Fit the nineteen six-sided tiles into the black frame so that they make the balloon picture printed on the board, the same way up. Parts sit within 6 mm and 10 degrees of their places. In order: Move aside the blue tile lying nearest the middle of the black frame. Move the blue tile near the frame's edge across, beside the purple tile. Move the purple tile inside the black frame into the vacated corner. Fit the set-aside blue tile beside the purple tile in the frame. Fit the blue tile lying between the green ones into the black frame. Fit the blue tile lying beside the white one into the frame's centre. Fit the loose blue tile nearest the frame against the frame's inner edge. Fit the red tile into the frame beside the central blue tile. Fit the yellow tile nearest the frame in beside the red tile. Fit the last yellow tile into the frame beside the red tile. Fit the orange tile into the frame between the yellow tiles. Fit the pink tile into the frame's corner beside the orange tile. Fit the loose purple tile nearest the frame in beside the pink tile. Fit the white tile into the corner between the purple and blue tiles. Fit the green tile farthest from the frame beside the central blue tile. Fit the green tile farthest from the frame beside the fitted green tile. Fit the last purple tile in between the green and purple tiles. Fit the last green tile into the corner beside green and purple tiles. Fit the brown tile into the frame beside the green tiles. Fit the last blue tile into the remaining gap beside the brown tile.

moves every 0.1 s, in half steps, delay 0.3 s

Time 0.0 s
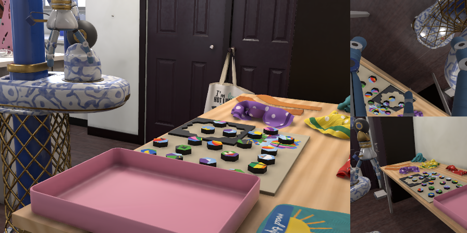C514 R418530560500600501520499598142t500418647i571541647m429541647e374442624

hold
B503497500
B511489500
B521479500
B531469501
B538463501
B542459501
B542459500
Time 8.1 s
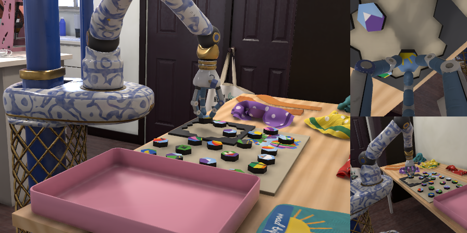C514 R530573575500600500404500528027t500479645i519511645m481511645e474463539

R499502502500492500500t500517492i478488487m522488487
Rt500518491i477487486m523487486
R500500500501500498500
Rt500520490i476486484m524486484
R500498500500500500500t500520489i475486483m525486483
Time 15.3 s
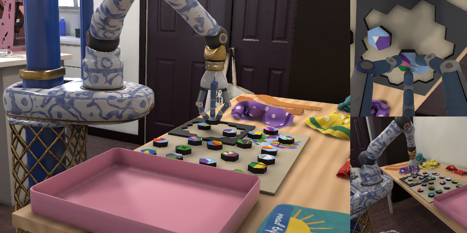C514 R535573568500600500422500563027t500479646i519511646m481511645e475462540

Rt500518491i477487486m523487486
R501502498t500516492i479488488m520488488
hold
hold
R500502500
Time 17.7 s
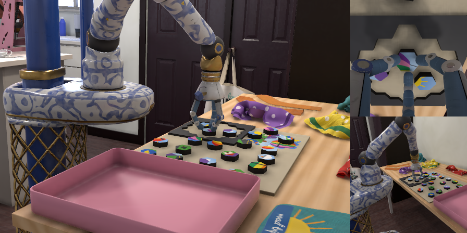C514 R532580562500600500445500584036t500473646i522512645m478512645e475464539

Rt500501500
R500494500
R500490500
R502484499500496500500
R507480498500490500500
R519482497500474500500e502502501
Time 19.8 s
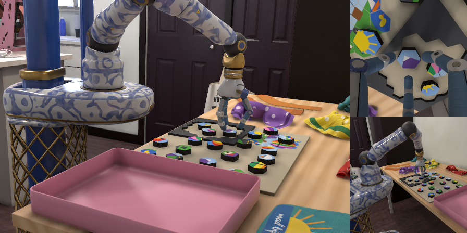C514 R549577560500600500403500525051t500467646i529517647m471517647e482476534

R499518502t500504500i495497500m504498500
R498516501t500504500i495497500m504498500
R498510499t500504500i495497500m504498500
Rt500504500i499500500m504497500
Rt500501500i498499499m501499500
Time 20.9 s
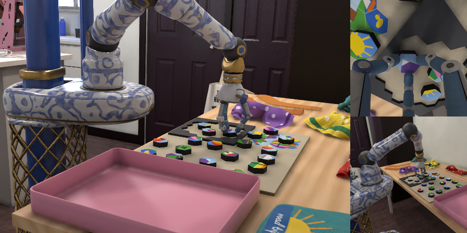C514 R549581560500600500403500525030t500477645i519511645m480512645e483478534

R500484500t500504499i491495497m508496497e496486505
R499472502t500505498i491495496m509495496
R499464510500498500500t500506498i490495496m510494496
R496470530500492500500t500508497i489494494m511494495
R495478553500484500500i488494494m512493495
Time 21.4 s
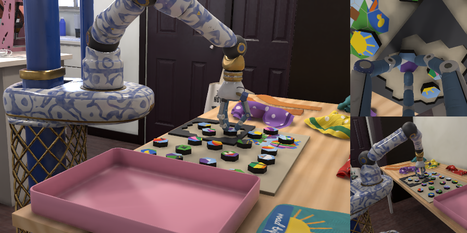C514 R549578560500600500403500525027t500478645i518510646m481511645e482476534

R492490579500476500500t500509496i487493493m513493494
R491502597500470500500t500510496i486492493m514492493
R489508597500470500500t500509496i488494494m512493494
R491508585500474500500t500507498i493496497m507496497e535500531
R494506559502482501500t500494505i507505507m493505507e525500522
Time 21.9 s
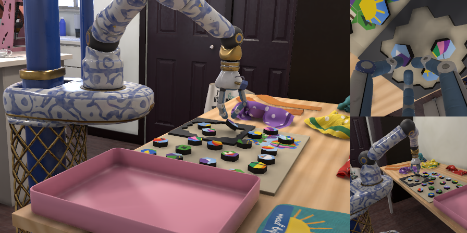C514 R548573573500600500401500511010t500484643i509505641m489506642e484472538

R498504529502490501500t500494506i506505507m494505507
Rt500497504i504504505m496503505
Rt500502501i499500502m501499502
R500500500t500505500i497498501m504498500
Rt500505500i497498500m505498500
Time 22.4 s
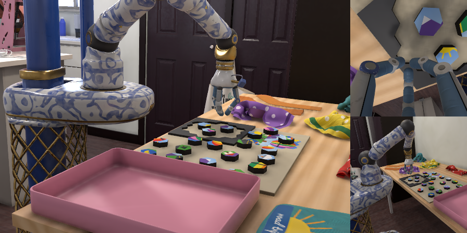C514 R546575589500600500400500494012t500483646i510506645m488507646e491472544

Rt500505500i496497500m505497500
Rt500505500i495497500m504497500
Rt500497500i504503500m496502500
R501498496500506500500t500490500i510506499m491506499
R500498492500516500500t500484500i515509499m486508499
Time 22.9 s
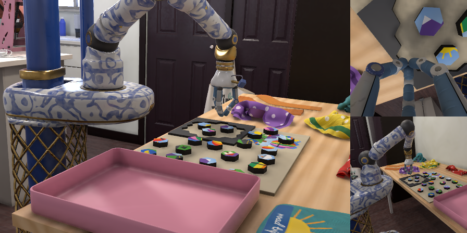C514 R546575589500600500400500494002t500490646i507504647m492504647e491472544

R502500480500534500500t500482500i517510500m484510500
R502500470500552500500t500485500i515508500m486508500
R505500462500566500500
R506502458502572501500m495503500
R504504455502574501500e491486504
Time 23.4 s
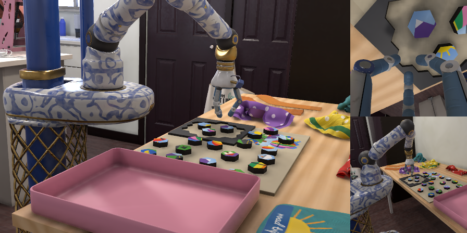C514 R546575586500600500401500512036t500473647i522513646m478513646e490471544

R506506458500574500500
R505508462500568500500
R503510468500556500500
R502508478499538502500
R503504488500520500500
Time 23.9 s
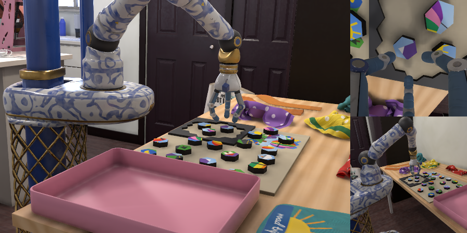C514 R548576575500600500429500571051t500467647i529516646m472517646e487468544

R501502496
hold
hold
R500502500t500501500
R500508500t500505500i496498500m504498500
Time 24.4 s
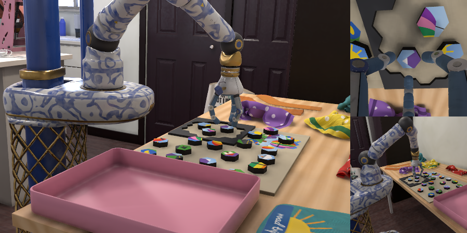C514 R548577571500600500449500586051t500467647i529516646m471517646e487468544

R499514502
R499516502t500505500m504498500
R500516500t500505500i496498500m504498500
Rt500505500m504498500
Rt500502500i496498500m504498500
Rt500499500i501500500m504497500
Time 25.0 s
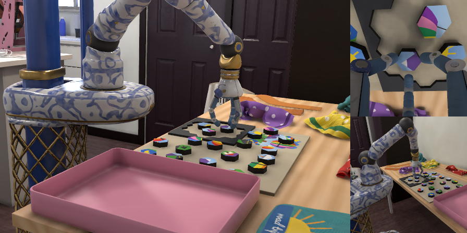C514 R548580571500600500449500586042t500472647i526515646m475515646e488469543

Rt500506498i494496498m506496498
Rt500507497i493496497m506496497
Rt500508498
Rm505497498
Ri495498499
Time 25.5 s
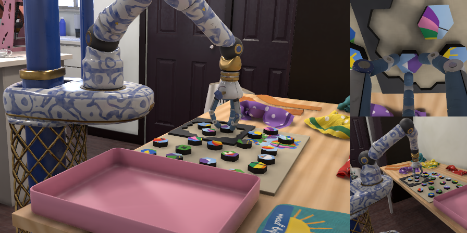C514 R548581571500600500448500586035t500475646i523513646m479512646e488470543

R500496500t500503499i494497498m506497498
R500486500i493496498m507496497
R499472504t500505498i492495497m508496497
R497464510500498500500t500506497i491495496m509495496
R498470530t500507497i490494496m510494496e498478520
R495484555499496502500t500508497i489494495m511494495e511482528
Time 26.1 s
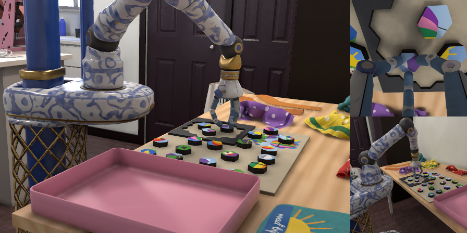C514 R548579571500600500449500586027t500480645i520512645m481511645e488469543

R494496573499494502500t500509496i488493494m512493494e522488531
R491504576t500510495i487493493m513493493e527494530
R495506555502498501500t500511495i486492493m514492492e521498522
R497504532i485492492m515491492e511500512
R499502512500498500500t500512494i484491491m516491491
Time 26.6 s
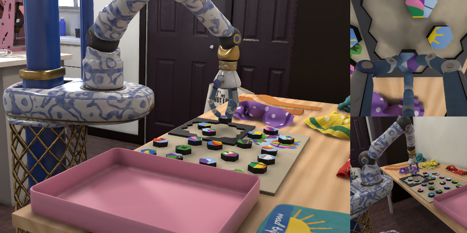C514 R547573580500600500447500585027t500480646i520511645m481511646e489464549

Rt500513494i483490491m517490491
R500500500t500514493i482490490m518490489
Rt500515493i481489490m519489489
Rt500516492i480489488m520489488
R501502498i479488488m521488487
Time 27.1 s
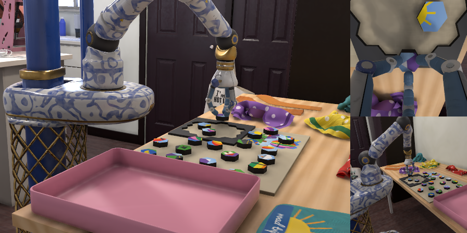C514 R546575590500600500445500583027t500480645i520511645m481511645e492464552

R503506497t500517491i478488487m522487486
R502510499t500518491i477487486m523487486
R500514500t500519490i476486485m524486485
R498516499m525486484
R498514499t500520489i474485484m526485483e503516488
R501512502501502498500t500521488i473485482m526485482e504520485
R501512502t500522488m527484481e506518487
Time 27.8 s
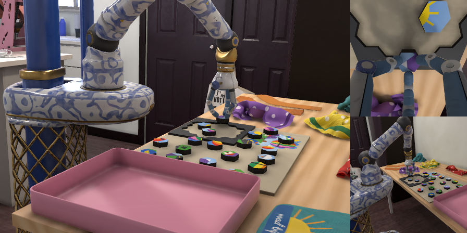C514 R547577590500600500445500583027t500480645i520511645m481511645e493465552

R501508502500500500500t500523487i472484481m528484480
hold
hold
Rt500522487
Rt500515492i480488488m520488487
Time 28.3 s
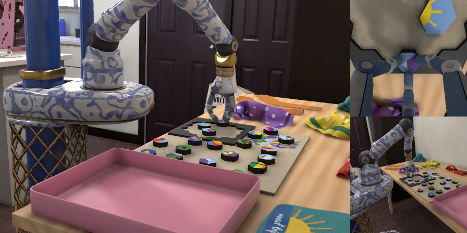C514 R547580590500600500445500584027t500480645i520511645m481511645e495469549

Rt500499498i496498497m504498497
Rt500488501i508505501m491505501
Rt500486502i510506502m489507502
Ri510507502m488507502
Rt500496501i505503501m494504501
Ri501501500m499501500
R500498500
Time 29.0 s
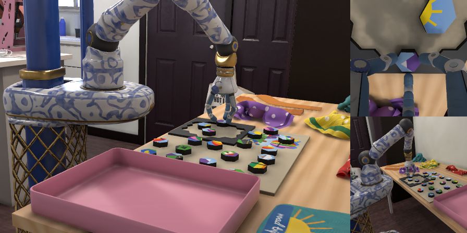C514 R547580590500600500445500584045t500468646i526515646m474515646e495469549

R500494500
R498488499
R493482496
R486480490
R467484476
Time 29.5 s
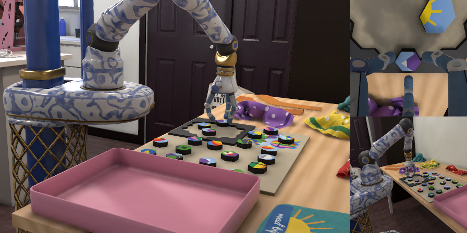C514 R547579590500600500445500584051t500467647i529517647m471517647e494469549

R448492462
R436502455
R436508455500498500500
R455506467
R474504482
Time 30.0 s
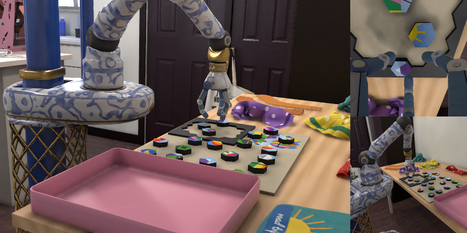C514 R538576584500600500445500584051t500467647i529517647m471517647e487464547

R490504493499500502500
hold
hold
hold
R502506501t500506500i496497500m504497500
